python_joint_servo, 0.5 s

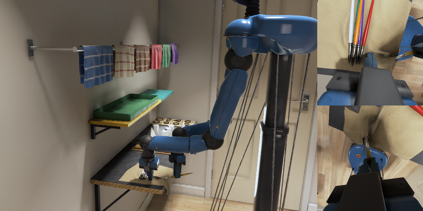R joints -49 6 84 0 -88 16, 342 83 785, 2 2 -100, 54 -84 0, 10. L joints -3 7 79 17 -86 -89, 474 128 776, -1 -29 -96, -100 2 1, 0. Torso joints 738. Base. Camera 106 1441 1468, 24 -95 -22, -97 -25 2
right.servo_j([-0.851, 0.104, 1.467, -0.003, -1.544, 0.281])
right.gripper.move(0.010)
left.servo_j([-0.055, 0.129, 1.377, 0.299, -1.506, -1.554])
left.gripper.move(0.000)
torso.move(0.738)
base.move(0.000, 0.000, 0.000)

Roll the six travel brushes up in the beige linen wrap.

right.servo_j([-0.850, 0.106, 1.464, 0.001, -1.548, 0.275])
right.gripper.move(0.000)
left.servo_j([-0.055, 0.133, 1.357, 0.297, -1.484, -1.561])
